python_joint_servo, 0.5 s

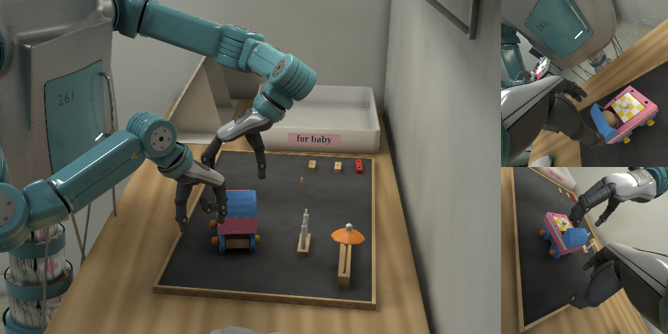R joints 40 29 -46 116 46 -77 3, 431 -61 131, 0 1 -100, 57 82 1, 39, tips 15 9 124, 15 84 126, 6 44 74. L joints 78 18 -74 72 107 -100 -97, 440 71 180, 1 0 -100, 89 46 0, 82, tips 15 2 124, 24 -95 125, 7 -95 125. Torso joints 329. Base. Camera 1045 -1313 791, -36 86 -37, 92 39 1
right.servo_j([0.695, 0.505, -0.804, 2.025, 0.800, -1.336, 0.054])
right.gripper.move(0.039)
right.move_thumb(0.015, 0.009, 0.124)
right.move_index(0.015, 0.084, 0.126)
right.move_middle(0.006, 0.044, 0.074)
left.servo_j([1.369, 0.312, -1.298, 1.259, 1.876, -1.737, -1.690])
left.gripper.move(0.082)
left.move_thumb(0.015, 0.002, 0.124)
left.move_index(0.024, -0.095, 0.125)
left.move_middle(0.007, -0.095, 0.125)
torso.move(0.329)
base.move(0.000, 0.000, 0.000)

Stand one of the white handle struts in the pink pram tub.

right.gripper.move(0.040)
right.move_thumb(0.015, 0.009, 0.125)
right.move_middle(0.006, 0.044, 0.075)
left.servo_j([1.362, 0.343, -1.281, 1.249, 1.874, -1.709, -1.652])
left.gripper.move(0.059)
left.move_thumb(0.015, -0.010, 0.124)
left.move_index(0.024, -0.082, 0.125)
left.move_middle(0.007, -0.083, 0.125)
